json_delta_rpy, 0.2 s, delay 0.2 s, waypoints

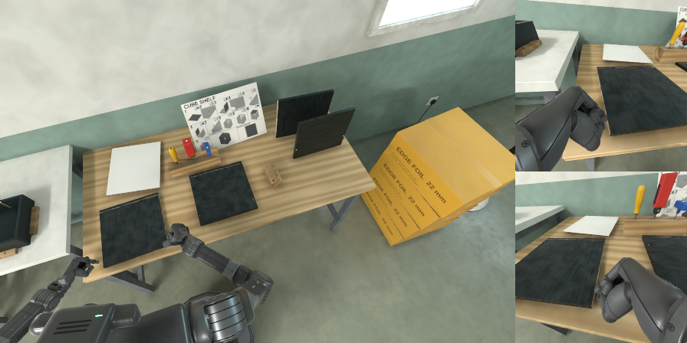R 443 -16 803, 11 63 -77, 99 -14 3, 0, tips 21 44 81, 18 48 125, 6 44 74, -10 41 66, -22 39 60. L 431 312 803, 15 -62 -77, -98 -19 -3, 0, tips 21 -44 80, 17 -48 125, 6 -44 75, -10 -40 66, -22 -38 60. Base. Camera -54 -304 2033, 49 -15 -86, -32 -95 -2

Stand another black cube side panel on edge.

{"right": {"position": {"x": -0.2, "y": 3.6, "z": -31.4}, "rotation": {"roll": 0.1, "pitch": -0.1, "yaw": 0.4}, "thumb": {"thumb_x": 0.0, "thumb_y": 0.1, "thumb_z": 0.1}, "index": {"index_x": -0.4, "index_y": -0.2, "index_z": -0.2}, "middle": {"middle_x": 0.0, "middle_y": 0.0, "middle_z": -0.1}, "ring": {"ring_x": 0.1, "ring_y": -0.1, "ring_z": 0.5}, "little": {"little_x": 0.1, "little_y": 0.0, "little_z": -0.1}}, "left": {"position": {"x": 0.8, "y": -3.8, "z": -31.3}, "rotation": {"roll": 0.1, "pitch": -0.3, "yaw": 0.2}, "thumb": {"thumb_x": 0.0, "thumb_y": -0.1, "thumb_z": 0.0}, "index": {"index_x": 0.0, "index_y": 0.1, "index_z": 0.1}, "middle": {"middle_x": -0.2, "middle_y": 0.6, "middle_z": 0.0}, "ring": {"ring_x": 0.0, "ring_y": 0.0, "ring_z": -0.1}, "little": {"little_x": 0.0, "little_y": 0.0, "little_z": -0.1}}, "base": {"forward": -0.1, "left": -0.6, "turn_left": 0.0}}
